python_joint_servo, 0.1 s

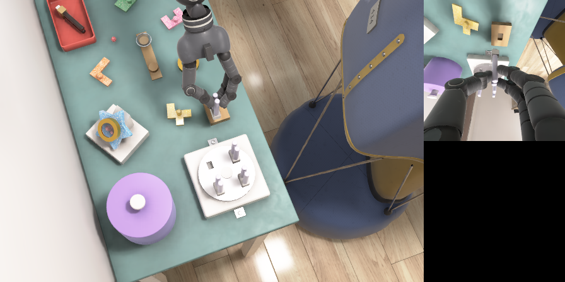R joints 111 33 -99 132 -45 20 -3, 485 104 137, -21 53 -82, -93 -38 -1, 3, tips 0 -12 176, 15 13 178, -15 13 178. Torso joints 515. Camera 472 556 1202, 1 -31 -95, -100 -4 0
arm.servo_j([1.938, 0.578, -1.729, 2.296, -0.781, 0.341, -0.055])
arm.gripper.move(0.003)
arm.move_thumb(0.000, -0.012, 0.176)
arm.move_index(0.015, 0.013, 0.178)
arm.move_middle(-0.015, 0.013, 0.178)
torso.move(0.515)

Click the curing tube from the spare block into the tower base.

arm.servo_j([1.948, 0.495, -1.706, 2.250, -0.770, 0.340, -0.005])
arm.gripper.move(0.000)
arm.move_thumb(0.000, 0.011, 0.163)
arm.move_index(0.015, -0.005, 0.169)
arm.move_middle(-0.015, -0.006, 0.169)
torso.move(0.516)
